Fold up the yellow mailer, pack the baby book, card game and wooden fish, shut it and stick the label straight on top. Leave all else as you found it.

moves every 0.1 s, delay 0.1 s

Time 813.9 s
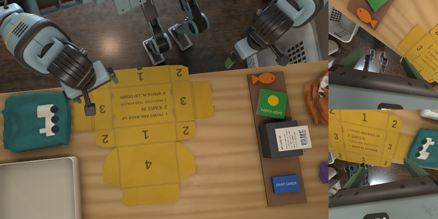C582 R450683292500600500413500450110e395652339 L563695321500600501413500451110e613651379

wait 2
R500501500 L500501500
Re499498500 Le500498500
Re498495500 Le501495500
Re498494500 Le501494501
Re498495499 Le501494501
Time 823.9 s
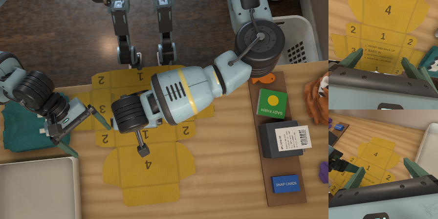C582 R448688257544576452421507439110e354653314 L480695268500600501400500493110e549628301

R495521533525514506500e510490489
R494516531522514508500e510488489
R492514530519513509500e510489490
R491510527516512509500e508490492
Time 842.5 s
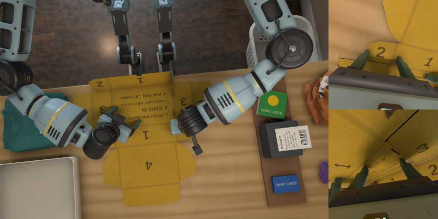C582 R466733280529581551413500549089e391670298 L520735267497600498401497490076e579651310

L499503499
L494502498
L492501498
L492501499
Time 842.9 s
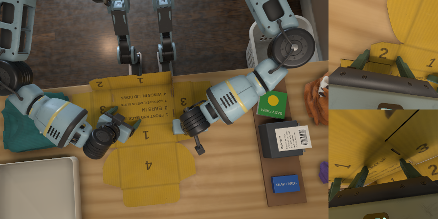C582 R466733280529581551413500549089e391670298 L519736267497600498401497490077e578651310

L492501499
L492501499
hold
hold
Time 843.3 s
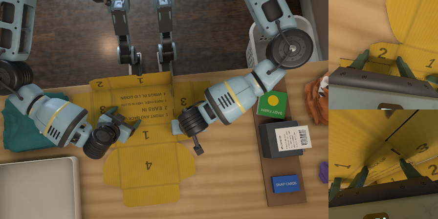C582 R466733280529581551413500549089e391670298 L519736267499600499401499490077e577651309

L495501499
L497501500
L498497500
L497492500
L496488500
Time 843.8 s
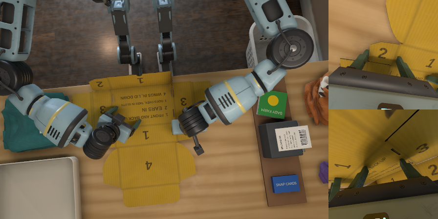C582 R466733280529581551413500549089e391670298 L519735267498600498400498490077e578650310

L494486499
L492484499
L489482499500500501497
L486480499500500503500
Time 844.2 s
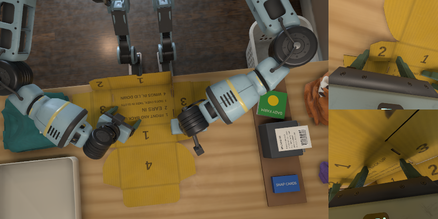C582 R466733280529581551413500549089e391670298 L518729267498600498400498490077e578648310

L483480499500500505490
L479486499500500510500
L472494498499501514479e502503501
L470506498499501516500
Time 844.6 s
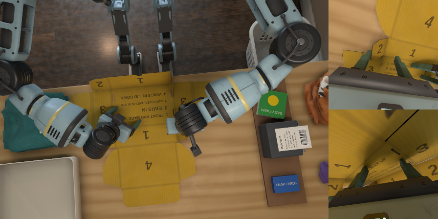C582 R466733280529581551413500549089e391670298 L511719266490599498401490490059e578644309

L469521498499501517479
L474534498500500516500
L481541499500500513500
L483530497498500511500
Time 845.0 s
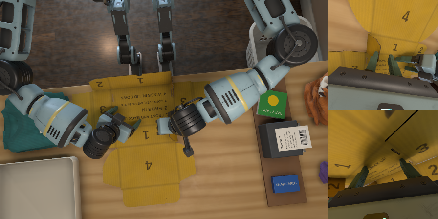C582 R466733280529581551413500549089e391670298 L499726266469595497405469490030e577654310

L488519497498500506500
L494511498499500503500
L498504499
L499502499500500501497
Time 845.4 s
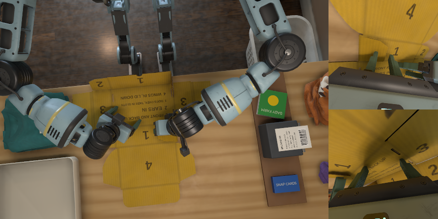C582 R466733280529581551413500549089e391670298 L495732265461592495408461491031e576658310

hold
hold
hold
hold
R495492508 L504493512501500493510
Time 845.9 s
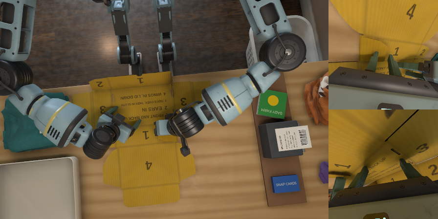C582 R466733280529581551413500549089e391670298 L495732265461592495408461491028e576658310

R489474513500498503484e483483500 L507486525502500486523
R483466515495493503500e477476500 L502488534502500483500
R478473518492488503470e477478502 L493498538502500483517
R476479520490487503500 L490509539502499482500
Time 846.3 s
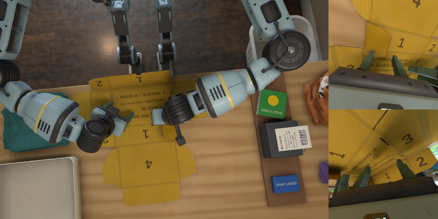C582 R459722287521585548409499541060e382663298 L496728278483599498402483491063e573651307

R475479519489487502484 L491514534501499483503
R476482521490486502500 L494518525501500488500
R478484523490486503484 L497517514501500494500
R481490526489486503500 L500516505
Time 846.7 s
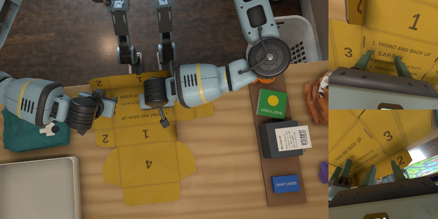C582 R449714296509593536402502522029e371655301 L493735289501600499401501490066e563652304

R483496529489486502484 L500514501
R485500532490487502500 L501513500e498504500
R487504533490487503486
R488508530489487503500
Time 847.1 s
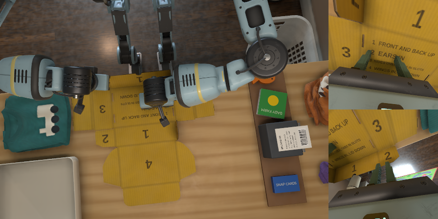C582 R442713310500598520400500501000e366653305 L493736289500600499401500490065e563652304

R490512525489488502500
R493520515486493501500e498508502
R496529504484497499500e500515504
R499534498483499498500e501521505
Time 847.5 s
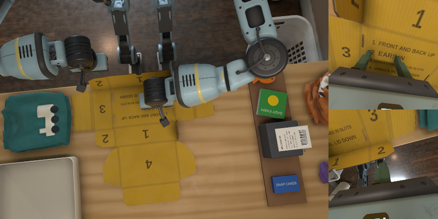C582 R439722317497600499401497490000e364657306 L493736289500600499401500490065e563652304

R499533493484500498500e501521505
R493521482490500499500e493507507
R488507470
R492500462
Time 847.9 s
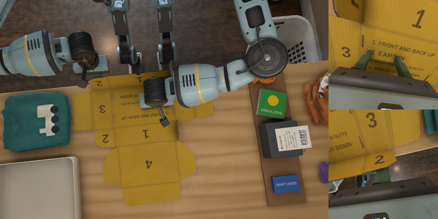C582 R436731310499599484400498490000e362661309 L493736289500600499401500490065e563652304

R501501461501500500500
R512501465504500501500
R521501470508500500500
R530501478510500499500e529498480
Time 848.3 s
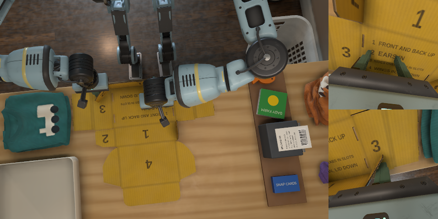C582 R441731296499600490401498490000e366659306 L493736289500600499401500490065e563652304

R535501487510500497500e531501482
R538501500508500492500e521507490
R537502512505500487500e510511498
R530502523503500487500
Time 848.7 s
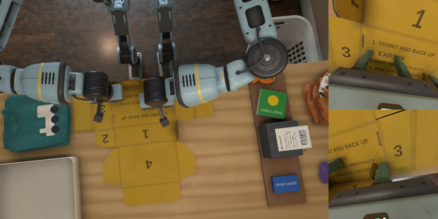C582 R456731296510600502401510490000e376661301 L493736289500600499401500490065e563652304

R522500528501500491500
R512500519501500495500
R504501507
hold
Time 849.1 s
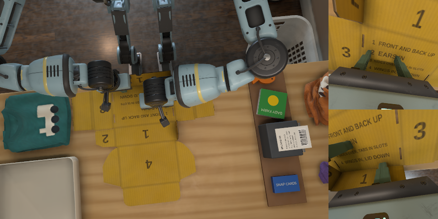C582 R462731304518598503402518490000e376665301 L493736289500600499401500490065e563652304

hold
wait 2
R500501498
R499501497
hold
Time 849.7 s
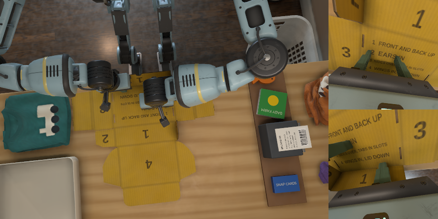C582 R462731303518598504402518490000e376665302 L493736289500600499401500490065e563652304

hold
hold
R494498479500500502510
R488495459499500504500
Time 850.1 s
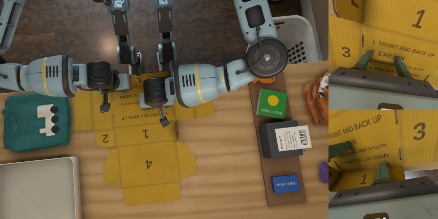C582 R462731303518598504402518490000e376664301 L493736289500600499401500490065e563652304

R484494451499500506500
R483495453500500508517e507485492
R484497457500500507500e507487493
R484500463499500505522e504493496
